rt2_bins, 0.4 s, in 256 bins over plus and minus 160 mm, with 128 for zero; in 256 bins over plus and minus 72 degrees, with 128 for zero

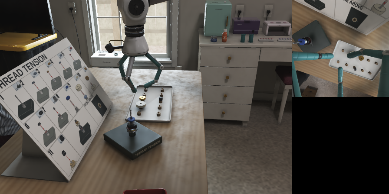R 601 -183 93, 0 1 -100, 6 -100 -1, 45, tips 0 -29 167, 25 14 167, -25 14 167. Base. Camera 300 582 494, 30 -84 -45, -95 -32 -3

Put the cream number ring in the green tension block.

0 136 93 88 127 128 158 189 128 128 128 128 128 128 128 128 128 128 128 128
